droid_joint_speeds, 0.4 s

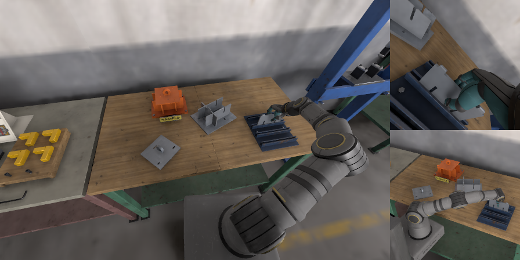R joints 65 61 46 70 -14 33 -46, 564 -289 66, 3 0 -100, 99 14 3, 18, tips 13 24 104, 20 55 105, 5 55 105. Torso joints 581. Base. Camera 14 154 696, 61 -3 -79, -5 -100 0

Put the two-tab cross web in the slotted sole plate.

[0.00, 0.00, 0.00, 0.00, 0.00, 0.00, 0.00, 0.88, 0.000, 0.012, -0.001, 0.001, -0.013, 0.001, 0.000, -0.013, 0.001, 0.000, 0.000, 0.000, 0.000]
